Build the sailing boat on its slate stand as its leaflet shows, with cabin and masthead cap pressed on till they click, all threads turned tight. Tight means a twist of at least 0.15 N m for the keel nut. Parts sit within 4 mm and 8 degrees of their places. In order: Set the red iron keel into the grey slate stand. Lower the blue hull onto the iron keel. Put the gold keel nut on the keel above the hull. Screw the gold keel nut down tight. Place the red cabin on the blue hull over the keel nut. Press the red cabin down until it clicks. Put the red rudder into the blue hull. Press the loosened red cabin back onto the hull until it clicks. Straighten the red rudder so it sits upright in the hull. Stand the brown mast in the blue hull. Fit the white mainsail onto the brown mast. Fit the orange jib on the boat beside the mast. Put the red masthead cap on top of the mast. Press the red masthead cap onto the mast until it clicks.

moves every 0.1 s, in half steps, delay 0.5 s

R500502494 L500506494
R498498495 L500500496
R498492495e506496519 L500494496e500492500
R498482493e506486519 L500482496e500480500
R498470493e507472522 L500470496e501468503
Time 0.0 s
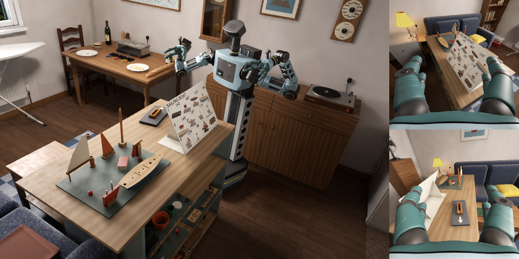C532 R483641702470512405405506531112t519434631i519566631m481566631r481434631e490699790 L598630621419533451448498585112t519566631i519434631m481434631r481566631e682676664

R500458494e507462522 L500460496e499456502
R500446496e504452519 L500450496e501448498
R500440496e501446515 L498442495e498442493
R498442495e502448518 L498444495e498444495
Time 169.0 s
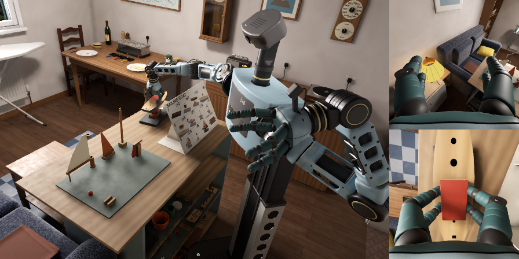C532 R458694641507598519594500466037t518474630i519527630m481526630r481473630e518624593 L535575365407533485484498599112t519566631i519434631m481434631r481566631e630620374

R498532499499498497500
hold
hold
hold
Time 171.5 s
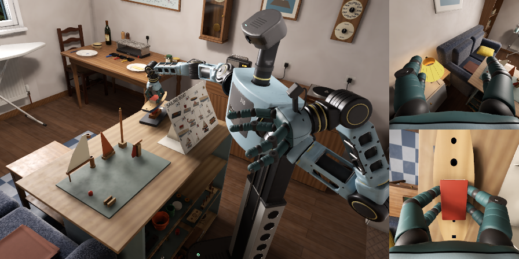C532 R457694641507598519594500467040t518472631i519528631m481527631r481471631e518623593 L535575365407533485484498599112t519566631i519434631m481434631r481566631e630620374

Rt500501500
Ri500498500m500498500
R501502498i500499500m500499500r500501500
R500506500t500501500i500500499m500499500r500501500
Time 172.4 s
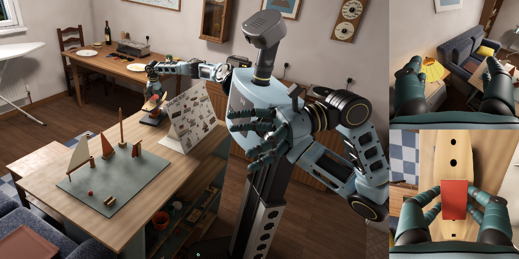C532 R457693641507598519594500467042t518471631i519529631m481529631r481471631e519623593 L535575365407533485484498599112t519566631i519434631m481434631r481566631e630620374

hold
R503496499497500501500m500501500
R503490499494500504500
R503482499488502508500
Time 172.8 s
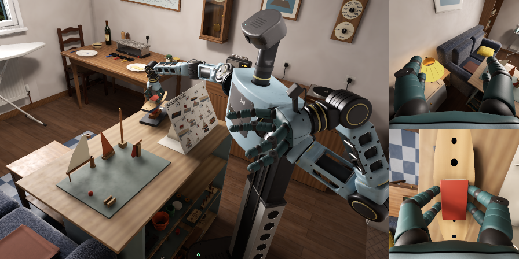C532 R457694641507598519594500467050t518467631i519533631m481533631r481467631e518624593 L535575365407533485484498599112t519566631i519434631m481434631r481566631e630620374

R503474499484500513500
R504470500482500514500t500505500i500495500m500495500r500505500
R504470501481500516500
R504474501482500514500t500502500i500498500m500498500r500502500
R502484501487500512500t500509498i500486497m500486497r500514497
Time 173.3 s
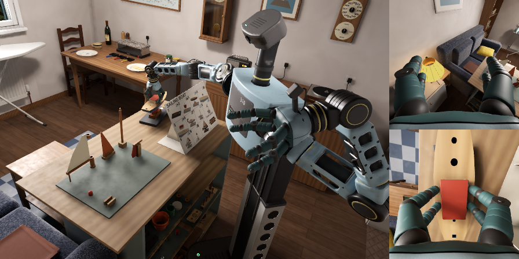C532 R457693641506598517594500467052t518466631i519534631m481534631r481466631e519623593 L535575365407533485484498599112t519566631i519434631m481434631r481566631e630620374

Rt500505500i500495500m500495500r500505500
Ri500496500m500495500r500505500
Rt500505499i500491498m500491498r500509498
Rt500518494i500473490m500473489r500527489
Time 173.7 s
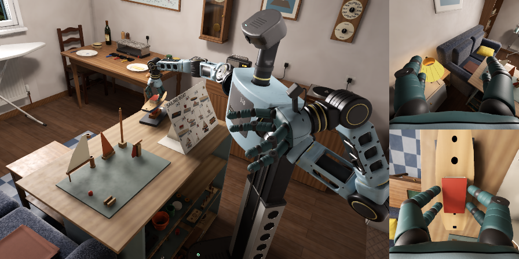C532 R457689641498600507594504466045t518470631i519531631m481531631r481470631e522620596 L535575365407533485484498599112t519566631i519434631m481434631r481566631e630620374

Rt500504501i500497501m500497501r500503501
Rt500500502i500502503m500501503r500499503
Rt500498503i500504505m500505505r500495505
Rt500503501m500499502r500501502
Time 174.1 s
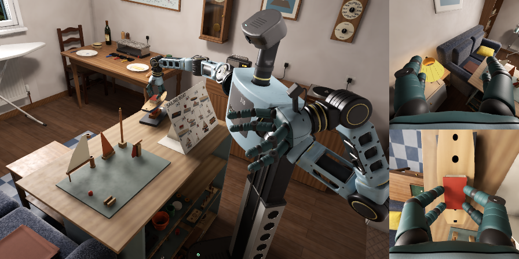C532 R457688641494600503594507466033t518475631i519524630m481524631r481476631e522619596 L535575365407533485484498599112t519566631i519434631m481434631r481566631e630620374

Ri500496501m500497501r500503501
Rt500505500i500495500m500495500r500505500
Rt500505500i500495500m500495500r500505500
Rt500505500i500494500m500495500r500505500
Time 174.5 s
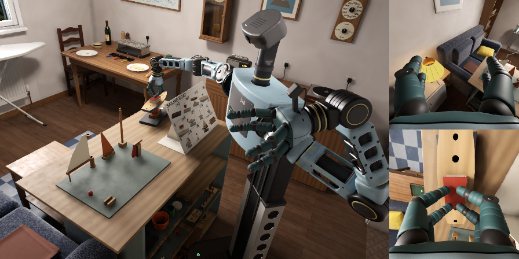C532 R457688641494600503594507466016t518483630i519515630m481514630r481486630e522619596 L535575365407533485484498599112t519566631i519434631m481434631r481566631e630620374

Rt500505500i500495500m500495500r500505500
Rt500505500i500495500m500495500r500504500
R503502499t500502500i500497499m500497499r500503499
R503506499t500511495i500482491m500482491r500518491
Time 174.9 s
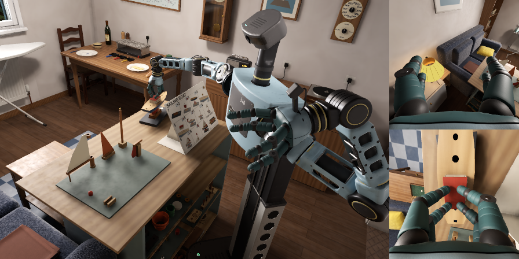C532 R457688641494600503594507466008t518487631i519511631m481511631r481489631e522619596 L535575365407533485484498599112t519566631i519434631m481434631r481566631e630620374

R501512498t500507497i500489495m500489495r500511495
R500516500t500503499i500494498m500494498r500506498
R500522500i500495498m500495498
R498528499t500503498i500496498m500496498r500506497
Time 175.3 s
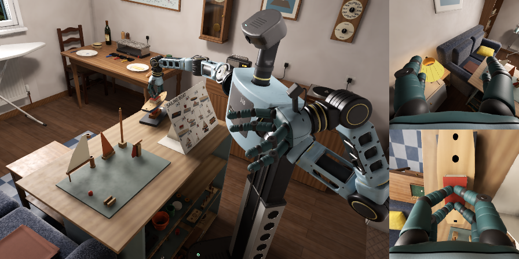C532 R457688641494600503594507466000t518493631i519506632m481507632r481493632e522619596 L535575365407533485484498599112t519566631i519434631m481434631r481566631e630620374

R497532501t500503498r500506497
R497536501498498499500t500514493i500481489m500481489r500521488
R497538501t500524485i500468475m500468476r500535474
Rt500529480i500462467m500462467r500542465
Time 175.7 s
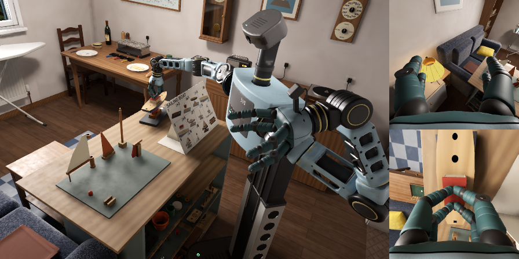C532 R457688641493600503594507466000t518493631i519504631m481505631r481494632e522620596 L536575364407533486484498599112t519566631i519434631m481434631r481566631e630620374

hold
Ri500462468m500462468r500541466
hold
hold
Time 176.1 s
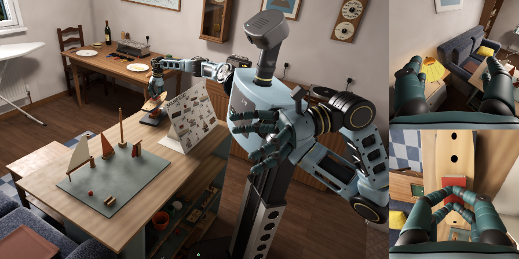C532 R458689641492600503594508466000t518493631i519503630m481504630r481493631e521621595 L537575363406532486484497599112t519566631i519434631m481434631r481566631e630620374

R496528500
R496520500
R496512500
R496504500
R497496501
R498488499t501527482m500463469r500541467
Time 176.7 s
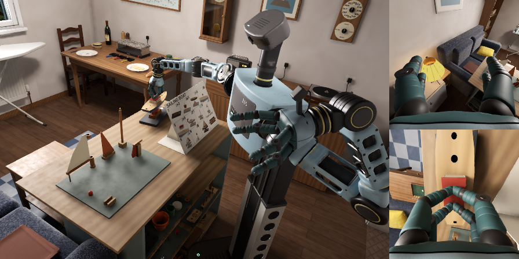C532 R458689641492600503594509466000t518494630i519503629m481503629r481494630e521621595 L537575363407532486484498599112t519566631i519434631m481434631r481566631e630620374

Rt501516490i500475482m500475482r500528481
R503488499t500492499i500505498m500505498r500498497
Rt500474501i500528501m500528501r500474500
Rt500475502i500531502m500530502r500472501
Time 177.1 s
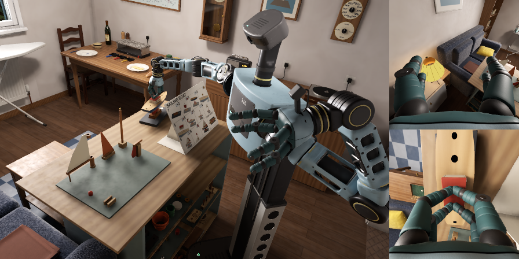C532 R457689641493600502594507466000t518494630i519503629m481503629r481494630e522620596 L536575364407533486484498599112t519566631i519434631m481434631r481566631e630620374

Rt500481501
Rt500492500m500512500
hold
hold
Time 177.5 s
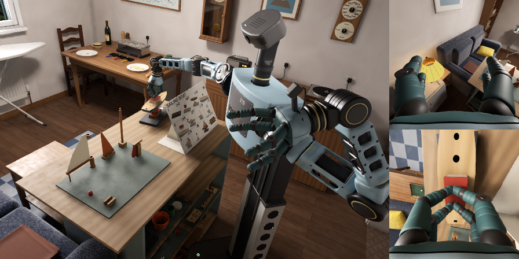C532 R457688641494600502594507467000t519490629i519505628m481506629r481492630e522619596 L535575365407533485484498599112t519566631i519434631m481434631r481566631e630620374

hold
hold
hold
hold
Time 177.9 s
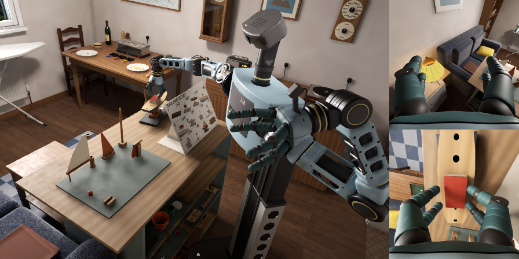C532 R457687641493600502594507467051t519466631i519533631m481533631r481467631e522619596 L535575365407533485484498599112t519566631i519434631m481434631r481566631e630620374

hold
hold
hold
hold
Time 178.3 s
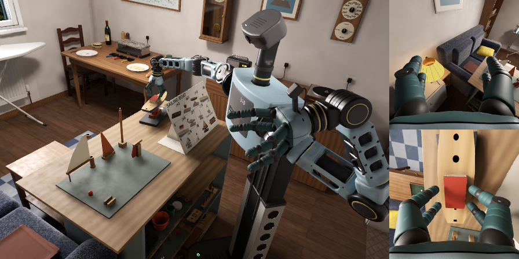C532 R457687641493600502594507467052t519466631i519534631m481534631r481466631e522619596 L535575365407533485484498599112t519566631i519434631m481434631r481566631e630620374

hold
hold
hold
hold
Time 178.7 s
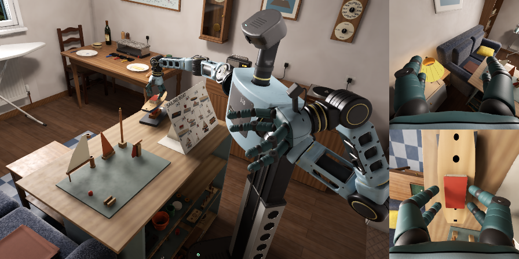C532 R457687641494600502594507467052t519466631i519534631m481534631r481466631e522619596 L535575365407533485484498599112t519566631i519434631m481434631r481566631e630620374

hold
R503508497504502495500
R503516497510502491500t500501500i500498500m500498500r500502500
R501524496514502486500i500499500m500499500r500501500
R501524496516500485500
R500524496514500486500t500502500i500497500m500497500r500503500
R499520497511500489500t500501500i500499500m500499500r500501500
R501514498
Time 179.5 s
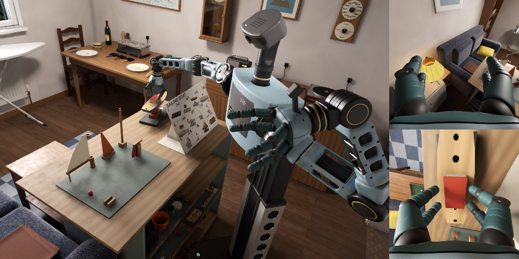C532 R457688641495600503594506466052t519466631i519534631m481534631r481466631e522620596 L535575365407533485484498599112t519566631i519434631m481434631r481566631e630620374

R501506498503500497500
hold
Rt500505500i500495500m500495500r500505500
hold
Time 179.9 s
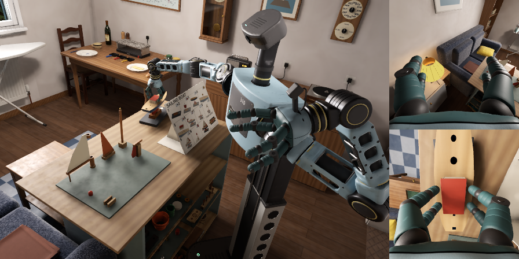C532 R457692641502599510594502466050t519467631i519533631m481533631r481467631e519622594 L535575365407533485484498599112t519566631i519434631m481434631r481566631e630620374

Rt500501500i500499500m500499500r500501500
Rt500501500i500498500m500498500r500503500
hold
Rt500502500i500497500m500497500
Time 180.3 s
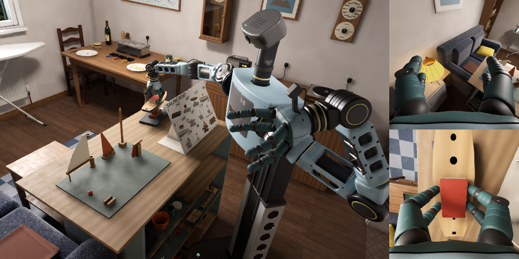C532 R457694641505599513594500466048t519468631i519532631m481532631r481468631e517623593 L535575365407533485484498599112t519566631i519434631m481434631r481566631e630620374

Rr500503499
R503496499
R503494499
R502492501
R502490501i500497499
R503490499m500498499
hold
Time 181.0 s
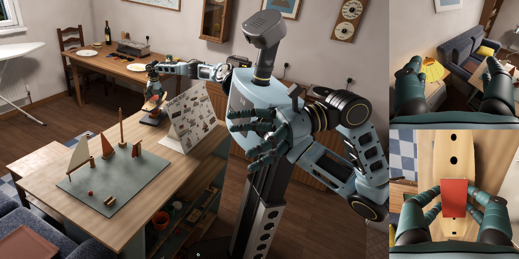C532 R457694641505599513594500466042t519471631i519529631m481529631r481471631e517623593 L535575365407533485484498599112t519566631i519434631m481434631r481566631e630620374

hold
hold
hold
R503500499t500503499i500494499m500496499r500505499
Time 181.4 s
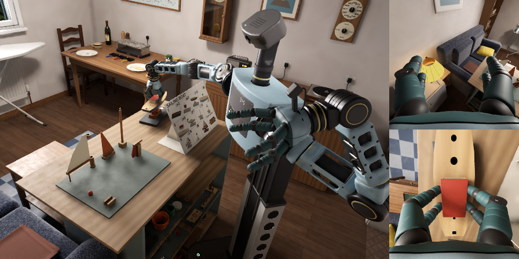C532 R457693641505599513594500466042t519471631i519529631m481529631r481471631e518623593 L535575365407533485484498599112t519566631i519434631m481434631r481566631e630620374

R501504498t500504499i500493499m500495499r500506499
Rt500501500i500498500m500498500r500502500
Rt500498500i500502500m500502500r500498500
Rt500496500i500504500m500504500r500496500
Rt500495500i500505500m500505500r500495500
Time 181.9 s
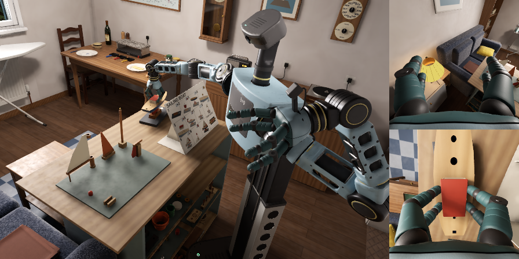C532 R457693641505599513594500466043t519471631i519530631m481529631r481471631e518623593 L535575365407533485484498599112t519566631i519434631m481434631r481566631e630620374

hold
Rm500503500
hold
R503496499t500497500i500503500m500504500r500497500
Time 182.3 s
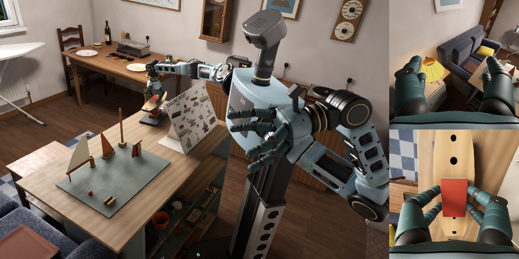C532 R457693641505599513594500466046t519469631i519531631m481530631r481470631e517623592 L535575365407533485484498599112t519566631i519434631m481434631r481566631e630620374

R503484499r500497500
R503470499
R503452499
R503442499
R503442499
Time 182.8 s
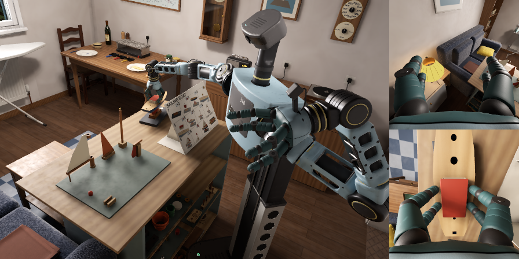C532 R457693641505599513594500466054t519465631i519535631m481534631r481466631e517623592 L535575365407533485484498599112t519566631i519434631m481434631r481566631e630620374

R503450499
R503468499
hold
hold
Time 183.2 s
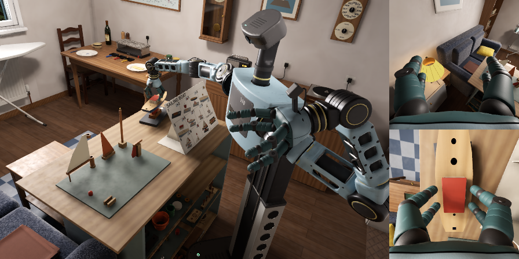C532 R457687641505599513594500466058t519463631i519537631m481537631r481464631e519620594 L535575365407533485484498599112t519566631i519434631m481434631r481566631e630620374

hold
hold
R498500476t500511500i500489500m500489500r500510500
R496502449499502502500t500504500i500495500m500494500r500505500
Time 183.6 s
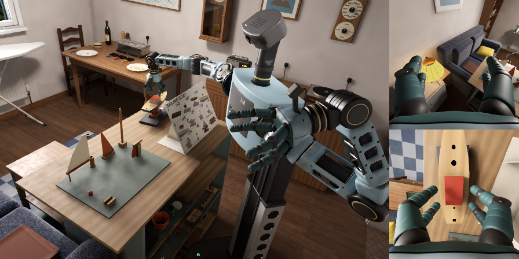C532 R457681641505599513594500466058t519463631i519537631m481537631r481464631e521618596 L535575365407533485484498599112t519566631i519434631m481434631r481566631e630620374

R492506414497504501500t500503500m500496500
R492508386496506500500t500505500i500495500m500495500r500505500
R491512364494508500500t500504499i500494499m500495499r500506499
R490512355493508502500t500509498i500486497m500487497r500513497
R489514353493508502500t500502500i500497500m500497500r500503500
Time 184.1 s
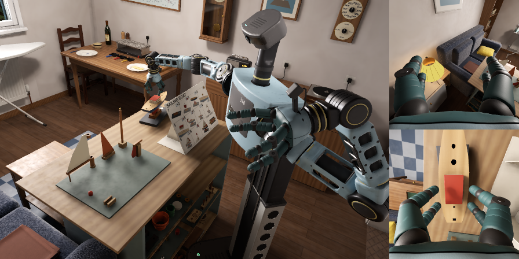C532 R457681638505599513594500466046t519469631i519531631m481531631r481469631e522617597 L535575365407533485484498599112t519566631i519434631m481434631r481566631e630620374

R489512353495508502500t500506499i500491498m500492499r500508498
R489514353495508502500t500498501i500504501m500504502r500496501
R487512352495508502500r500496501
R487512352493508502500
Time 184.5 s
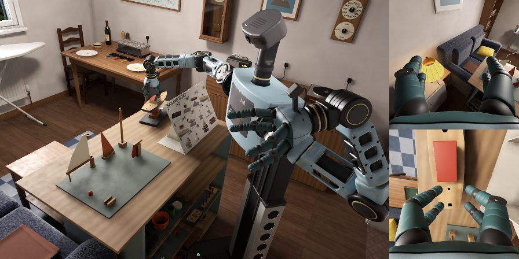C532 R455683618505599512593500462035t519474630i519525630m481525630r481475630e526613599 L535575365407533485484498599112t519566631i519434631m481434631r481566631e630620374

R487512354493506502500
R487512354493506502500m500501500
R487512354495506502500
R487512354495508502500e457570454
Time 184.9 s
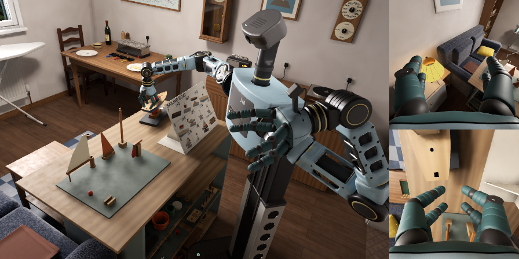C532 R453685595504599510591501458032t519475631i519523630m481524631r481476630e525615598 L535575365407533485484498599112t519566631i519434631m481434631r481566631e630620374

R486512356495508502500
R487512358495508502500
R489510365495506502500
R491508388497506503500
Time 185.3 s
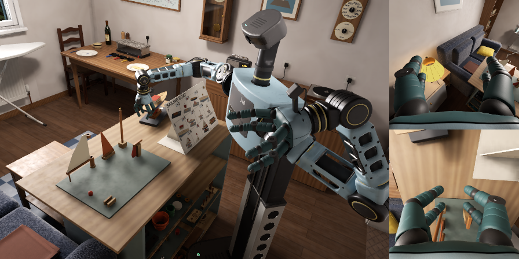C532 R451688571503600506589500455036t519474631i519526631m481526631r481474631e520624594 L535575365407533485484498599112t519566631i519434631m481434631r481566631e630620374

R496506415
R499502451
R500500477
hold
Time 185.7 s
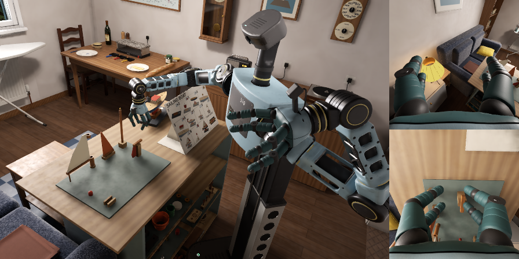C532 R448690547502600504587500451036t519474631i519526631m481526631r481474631e512634585 L535575364407533485484498599112t519566631i519434631m481434631r481566631e630620374

hold
hold
hold
R502514501
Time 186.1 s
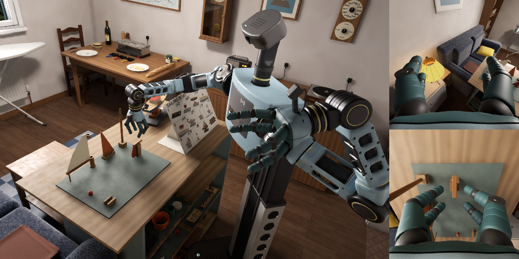C532 R447690536502600503586500450036t519474631i519526631m481526631r481474631e509638579 L535575364407533485484498599112t519566631i519434631m481434631r481566631e630620374

R503528503t500505500i500495500m500495500r500505500
R503542503
R503548503t500505500m500495500
R504548501m500497499
R504544501t500507498i500490497m500489497r500510497
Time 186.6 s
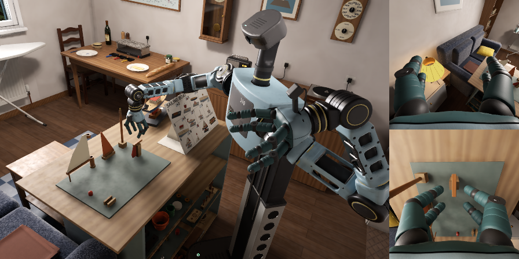C532 R447691536502600503586500450036t519474631i519526631m481526631r481474631e508638579 L535575364407533485484498599112t519566631i519434631m481434631r481566631e630620374

R503538503t500503499i500496499m500495499r500504499
R503532503t500508497i500488496m500488496r500512496
R504522501t500497501i500503501m500504501r500497501
Ri500505502
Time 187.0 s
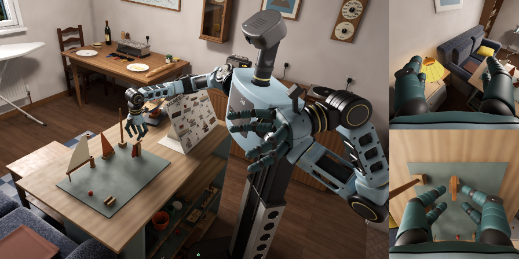C532 R447697536502600503586500450026t519479631i519521631m481521631r481479631e509640578 L535575364407533486484498599112t519566631i519434631m481434631r481566631e630620374

Rm500508503r500493503
Rt500503501i500498502m500498502r500501502
Rm500497501r500503501
Rt500505500i500495500m500495500r500505500
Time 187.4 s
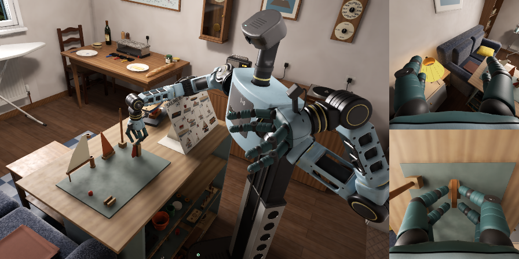C532 R447704536502600503586500450011t519486629i519513628m481512629r481487629e510642577 L535575364407533486484498599112t519566631i519434631m481434631r481566631e630620374

Rt500505500i500494500m500494500r500506500
Rt500505500i500494500m500494500r500506500
Rt500505500i500497500m500494500r500506500
Rt500504498i500493497m500494497r500506497
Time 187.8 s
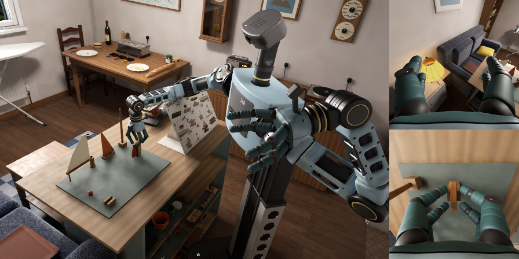C532 R447705536502600503586500450018t519483631i519517631m481517631r481482631e510642577 L535575364407533486484498599112t519566631i519434631m481434631r481566631e630620374

Rt500509495i500484492m500485492r500515492
Rt500514492i500476487m500477487r500523487
Rt500515493i500476487m500476487r500523488
R502498501
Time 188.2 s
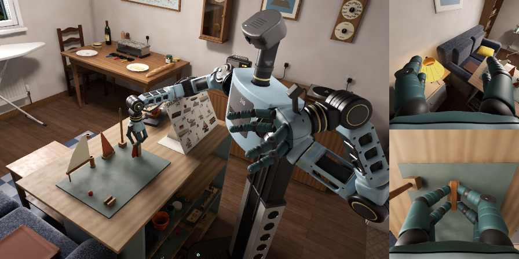C532 R447705536502600503586500450009t519487632i519513632m481512632r481487632e510642577 L535575364407533485484498599112t519566631i519434631m481434631r481566631e630620374

R502492501
R502484501
R502478501
R502474501
